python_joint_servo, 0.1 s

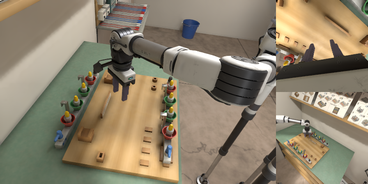R joints -56 106 97 102 77 80 -89, 747 52 150, 1 1 -100, 71 -70 0, 50. Torso joints 652. Base. Camera 638 628 652, 5 -77 -64, -99 -14 9
arm.servo_j([-0.981, 1.843, 1.691, 1.778, 1.341, 1.403, -1.552])
arm.gripper.move(0.050)
torso.move(0.652)
base.move(0.000, 0.000, 0.000)

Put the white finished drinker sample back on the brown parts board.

arm.servo_j([-0.839, 1.823, 1.737, 1.570, 1.330, 1.414, -1.699])
